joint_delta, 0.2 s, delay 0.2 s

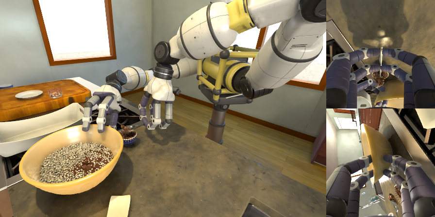R joints 79 -16 -70 51 -84 38 -29, 784 525 101, 14 92 -38, -8 -37 -93, 26, tips 29 -30 234, 29 22 234, -29 20 234, -29 -25 234. L joints -19 135 24 128 -69 60 166, 560 434 59, 20 8 -98, -38 93 0, 5, tips 29 16 210, 29 -14 211, -29 -12 210, -29 13 210. Torso joints 536. Camera 591 1095 466, -11 -90 -43, -99 11 3

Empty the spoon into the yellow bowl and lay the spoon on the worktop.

R494503503505501493494485t500504499i500495499m500496499r500508497 L565427475519466503406495t500488492i500517490m500516490r500485491
